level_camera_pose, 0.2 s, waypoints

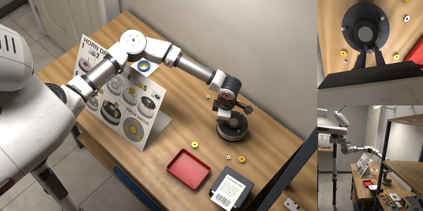R 228 1315 738, 0 100 1, -21 1 -98, 25. Base. Camera 2195, -1 85 52, 100 1 0
R557829434500600501479501402025 B500500500

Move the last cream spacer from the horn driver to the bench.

hold
